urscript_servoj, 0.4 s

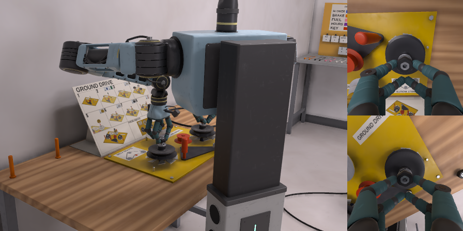R joints 77 47 -96 112 76 -79 163, 416 -157 111, 0 0 -100, -11 -99 0, 29, tips 18 -23 130, 19 23 131, -19 6 126, -19 -8 126. L joints 87 42 -113 133 -109 74 -148, 302 109 110, 1 0 -100, -47 88 0, 26, tips 19 21 130, 19 -21 131, -19 -6 126, -19 6 126. Torso joints 779. Base. Camera -891 616 608, 86 -41 -30, -42 -91 2
servoj([1.3413, 0.8216, -1.6762, 1.9506, 1.3193, -1.3818, 2.8432]) # right
rq_move(188) # right
set_thumb([0.018, -0.023, 0.130]) # right
set_index([0.019, 0.023, 0.131]) # right
set_middle([-0.019, 0.006, 0.126]) # right
set_ring([-0.019, -0.008, 0.126]) # right
servoj([1.5168, 0.7363, -1.9639, 2.3168, -1.9096, 1.2889, -2.5830]) # left
rq_move(196) # left
set_thumb([0.019, 0.021, 0.130]) # left
set_index([0.019, -0.021, 0.131]) # left
set_middle([-0.019, -0.006, 0.126]) # left
set_ring([-0.019, 0.006, 0.126]) # left
set_torso([0.779])
set_base([0.000, 0.000, 0.0000])

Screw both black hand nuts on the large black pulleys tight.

servoj([1.3434, 0.8224, -1.6772, 1.9506, 1.3213, -1.3810, 2.8472]) # right
rq_move(166) # right
set_thumb([0.018, -0.027, 0.131]) # right
set_index([0.019, 0.027, 0.131]) # right
set_middle([-0.019, 0.025, 0.130]) # right
set_ring([-0.019, -0.026, 0.131]) # right
servoj([1.5275, 0.7293, -1.9682, 2.3105, -1.8992, 1.2837, -2.6893]) # left
rq_move(162) # left
set_thumb([0.019, 0.029, 0.131]) # left
set_index([0.019, -0.030, 0.131]) # left
set_middle([-0.019, -0.021, 0.129]) # left
set_ring([-0.019, 0.022, 0.129]) # left
set_base([0.000, 0.000, -0.0003])
